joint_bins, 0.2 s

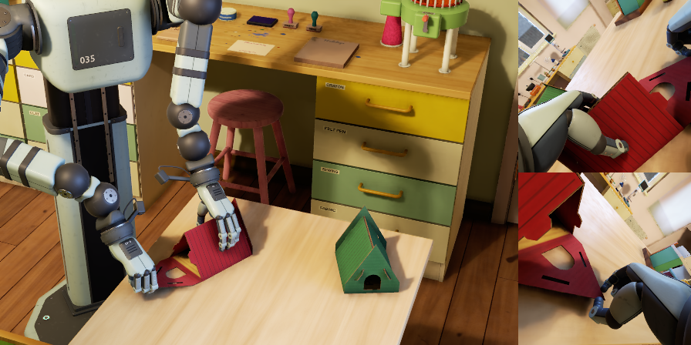R joints 61 29 101 81 40 38 -81, 579 -90 7, 1 1 -100, 96 28 1, 6, tips 14 23 91, 16 46 91, 5 37 57, -8 34 51. L joints 114 -11 19 102 27 23 34, 526 86 47, 3 -12 -99, -96 -27 0, 63, tips 12 -1 104, 18 -77 105, 3 -76 105, -11 -76 102. Torso joints 748. Base. Camera 1830 -471 1046, -77 39 -51, 45 89 1

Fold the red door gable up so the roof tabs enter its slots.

131 130 133 134 138 125 137 8 127 127 128 128 128 129 128 128 127 128 129 127 128 128 128 128 128 128 128 189 128 128 128 128 128 128 128 128 128 128 128 128 128 128 128 128
